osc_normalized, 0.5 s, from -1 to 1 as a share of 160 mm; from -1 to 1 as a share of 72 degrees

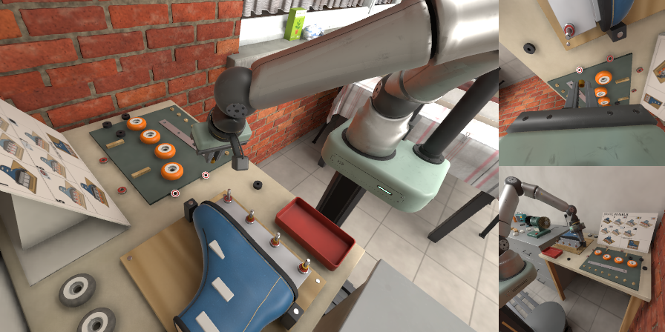R 475 -219 137, -11 -36 -93, 95 -30 1, 11. Base. Camera 761 102 526, -59 -43 -69, -69 71 14

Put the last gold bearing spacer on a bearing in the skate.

[0.047, 0.410, -0.121, -0.001, -0.002, -0.064, 1.00, 0.000, 0.000, 0.000]
